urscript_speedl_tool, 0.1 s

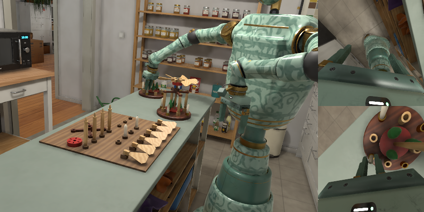R -36 438 1755, -16 98 14, 71 1 70, 20. L 308 344 937, 1 100 0, -39 0 92, 110. Base. Camera 504, 3 30 95, 100 -10 0

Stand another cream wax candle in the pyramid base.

speedl(in_tool([0.013, -0.001, -0.059, 0.00, 0.00, 0.00]), a=5) # right
rq_move(208) # right
speedl(in_tool([0.000, 0.000, 0.000, 0.00, 0.00, 0.00]), a=5) # left
rq_move(0) # left
set_base([0.000, 0.000, 0.00])
